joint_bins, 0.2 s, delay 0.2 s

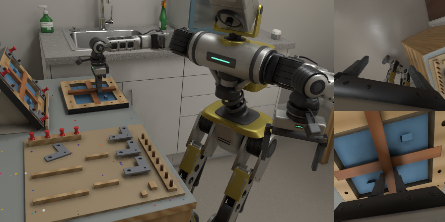R joints 115 125 -113 103 -107 91 7, 173 -601 40, -2 -5 -100, -44 -90 5, 25. L joints 110 85 -93 120 -79 104 -119, 329 370 204, 0 0 -100, 42 -91 0, 110. Torso joints 369. Base. Camera 1069 597 671, -68 -58 -45, -67 74 6

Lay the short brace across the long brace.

129 128 127 125 130 125 125 0 128 128 128 128 128 128 128 255 128 128 128 128
